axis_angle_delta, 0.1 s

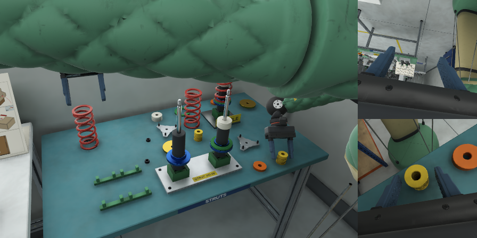R 498 -59 32, -69 18 -71, 26 97 0, 62. L 542 643 387, -71 0 -70, 0 -100 0, 80. Camera -136 605 744, 79 -27 -55, -31 -95 2

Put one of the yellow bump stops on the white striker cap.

right position: -0.1 0.0 -0.4; rotation: 0.21 -0.98 0.05 0.3
left position: 0.0 0.0 0.0; rotation: 0.86 -0.21 0.47 0.1
